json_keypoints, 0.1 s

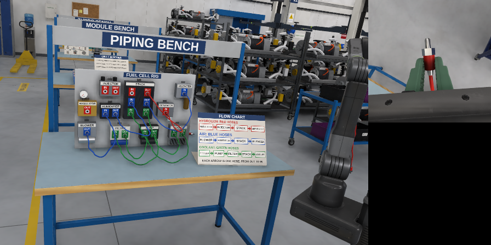R 136 -459 567, 5 -58 -82, -100 -9 0, 15. Base. Camera -297 1490 753, 62 -72 -30, -73 -67 11
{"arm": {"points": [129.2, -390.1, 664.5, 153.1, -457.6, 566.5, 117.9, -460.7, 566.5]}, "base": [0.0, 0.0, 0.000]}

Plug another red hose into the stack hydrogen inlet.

{"arm": {"points": [130.2, -390.2, 664.6, 146.5, -458.2, 566.6, 126.1, -460.0, 566.6]}, "base": [25.4, 59.6, -0.047]}
